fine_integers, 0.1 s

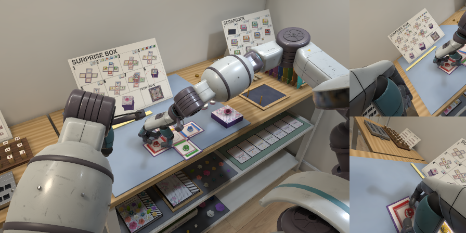R 715 162 831, 2 0 -100, 82 57 2, 18, tips 24 31 134, 25 86 135, 9 54 93. L 597 405 1030, 1 0 -100, -99 16 -1, 0, tips 29 -54 100, 26 -60 154, 9 -55 93. Base. Camera 67 549 1548, 64 -47 -61, -59 -81 0
71518,16226,83113,14425,27694,176,1830,2380,3122,13355,2524,8590,13499,876,5393,9280,59661,40462,102953,-20265,23906,-27,0,2944,-5432,9984,2579,-5976,15364,884,-5485,9301,0,0,0

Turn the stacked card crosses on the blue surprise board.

71519,16226,84413,14425,27692,182,1820,2383,3105,13360,2524,8606,13506,878,5395,9293,59645,40462,102969,-20262,23902,-26,0,2946,-5446,9939,2567,-5946,15385,886,-5485,9292,0,8,-1
